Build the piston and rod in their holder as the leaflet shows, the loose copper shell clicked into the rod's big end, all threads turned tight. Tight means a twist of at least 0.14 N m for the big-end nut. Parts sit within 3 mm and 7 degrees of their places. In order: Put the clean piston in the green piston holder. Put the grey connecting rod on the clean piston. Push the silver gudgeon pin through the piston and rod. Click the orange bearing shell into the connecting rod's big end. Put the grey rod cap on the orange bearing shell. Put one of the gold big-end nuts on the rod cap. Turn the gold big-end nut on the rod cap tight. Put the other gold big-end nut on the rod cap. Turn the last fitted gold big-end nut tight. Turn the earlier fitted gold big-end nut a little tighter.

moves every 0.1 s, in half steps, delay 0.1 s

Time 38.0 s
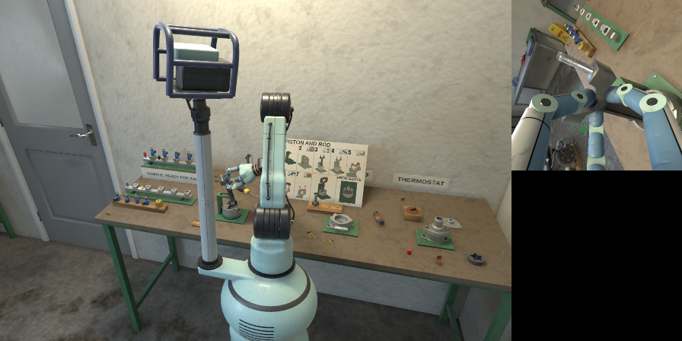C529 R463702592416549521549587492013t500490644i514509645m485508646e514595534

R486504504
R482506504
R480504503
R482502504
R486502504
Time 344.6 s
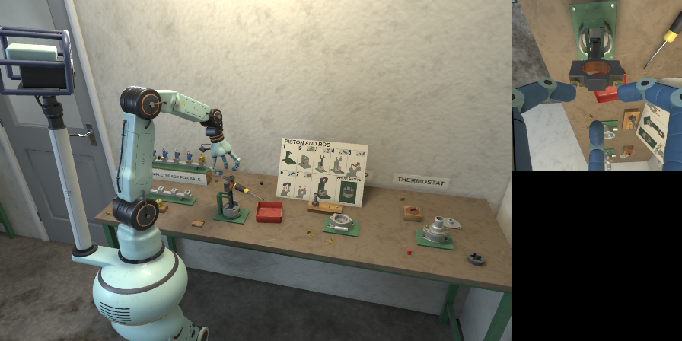C529 R464689592522597493575488565049t500467634i528516634m472516634e403587532

R501522498
hold
hold
hold
R499516502
R499530502
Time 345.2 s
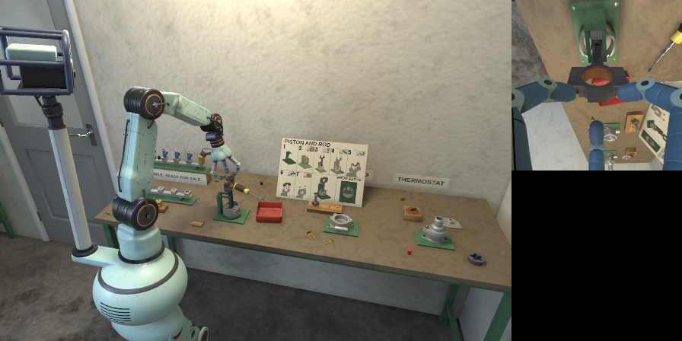C529 R464693591522597492575488565049t500467634i528516634m472516634e405588535

R499534502
R499530502
R499518502498500499500
R500504500
hold
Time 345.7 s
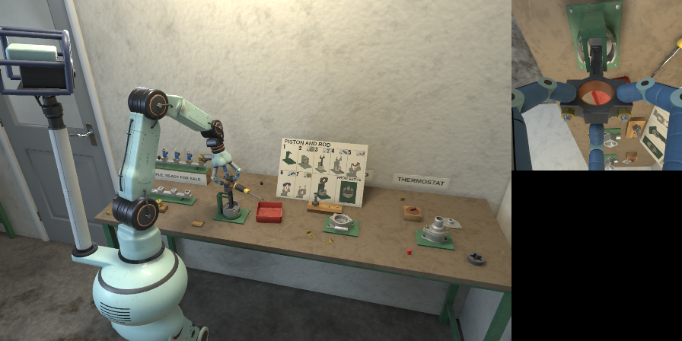C529 R464700592523597492575488565049t500467634i528516634m472516634e407590538

hold
R500500500t500506499i495497499m505497499
Rt500501500i499500500m501500500
Rt500502499i497498498m503498498
Rt500507499i495497499m505497499
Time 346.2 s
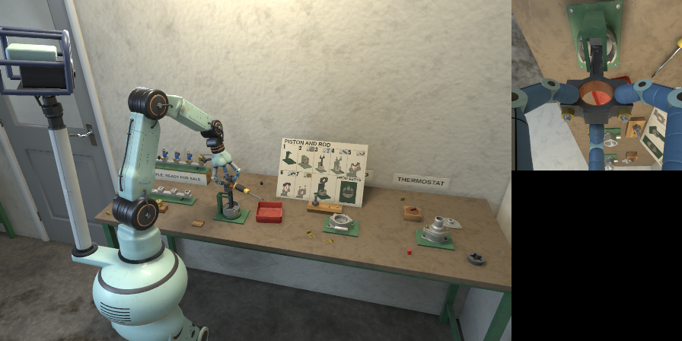C529 R464700592523597491575488565044t500470633i526515634m474515633e407590538

Rt500508499
Ri496498500m504498500
Rt500500499i499500500m501500500
Rt500501499i497498498m503498498
Rt500503498i495497497m506496497
Rt500504498i494497496m507496496
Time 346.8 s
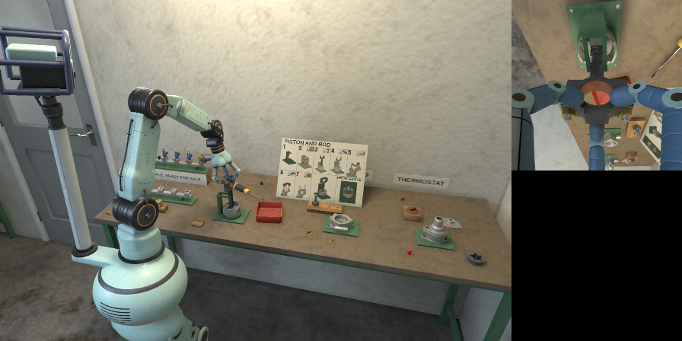C529 R464700592523597491575488565033t500476632i521512632m478513633e407590538

Rt500505498i494497497m508495496
Rt500503499i498500500m505497498
Rm505496497
hold
hold
R500500500502498501500
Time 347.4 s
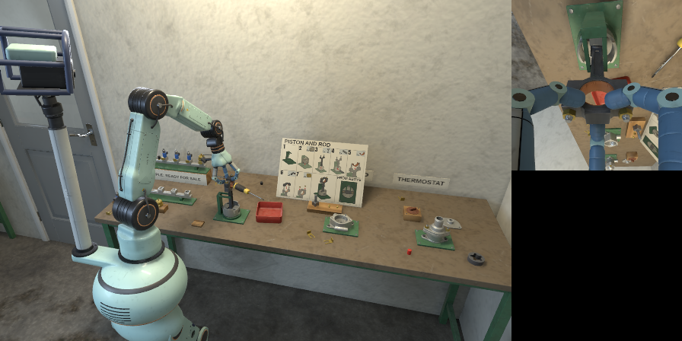C529 R464700592523597491575488565028t500478632i517508630m479513632e407590538

R500500500502496501500
R498500499500494500500
R498500499500494500500
R498500499502494501500i499501500m506494496
Rt500503499i498500499m506495497
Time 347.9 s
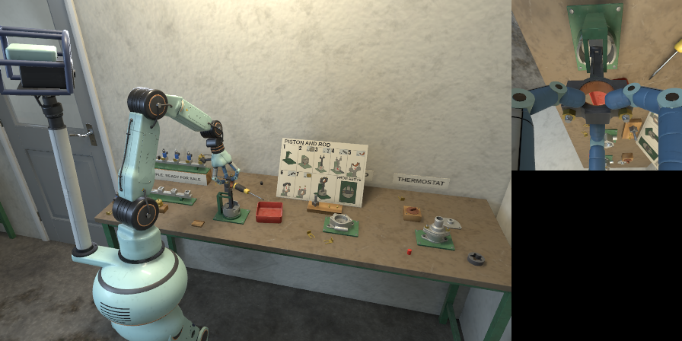C529 R463700592522597493572488568028t500478632i517509630m479513632e407589537

R501500498500498500500t500504498m507495496
R500500500500498500500
Rt500503498m507496496
hold
Rt500503499m506496497
Rt500499500i502502501m502498498
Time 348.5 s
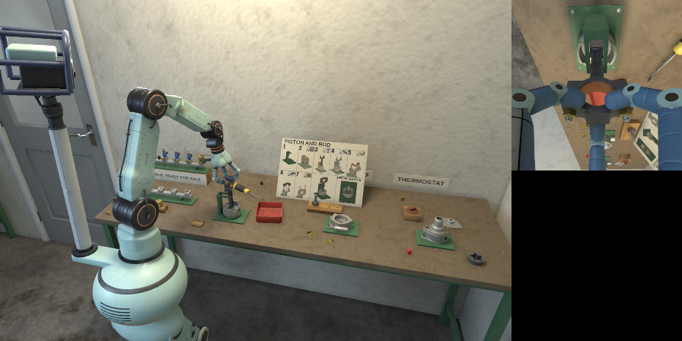C529 R463700592522597494571488569027t500478632i516509630m479513632e406589537

Rt500493502i508506503m496501501
Rt500489503i512508505m492504503
Rt500490503i512508504m491504503
Ri507504502m494503501
Rm498501500
hold
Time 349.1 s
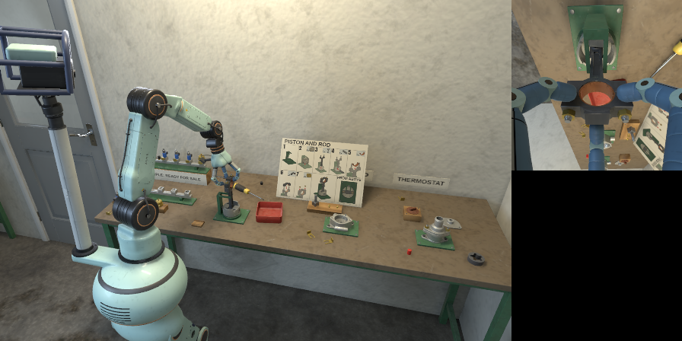C529 R463700592522597494571488570051t500467635i529517635m471517635e406589537

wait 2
R496482501
R493464502
R491454501502502501500
R491448501508504501500
R494432500517508500500
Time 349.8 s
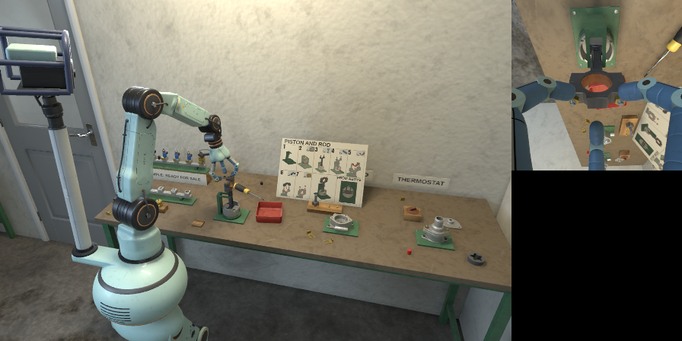C529 R462692592522597496571487569052t500466635i529517635m471517635e404588534

R494418498525510500500
R492418497528510499500
R494424498526510498500
R496444501520508498500
R497466501513504500500
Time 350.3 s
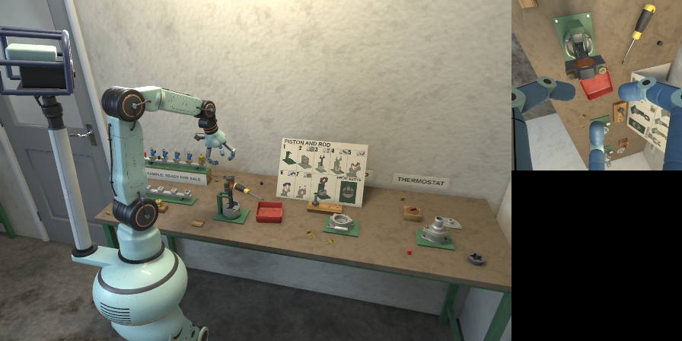C529 R460671592524596516577472557052t500466635i529517635m471517635e394583519

R500484500506502500500
hold
hold
hold
hold
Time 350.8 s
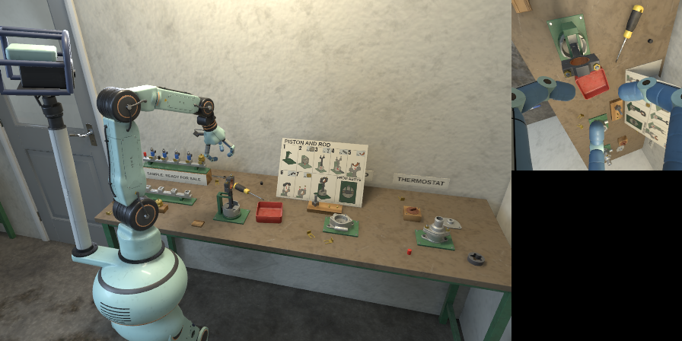C529 R460668592524595520578469555052t500466635i529517635m471517635e391583515

hold
hold
hold
hold
hold
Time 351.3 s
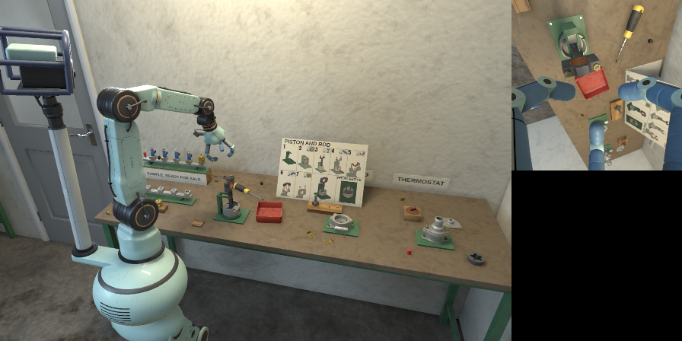C529 R460668592524595519578469555052t500466635i529517635m471517635e391583515

done
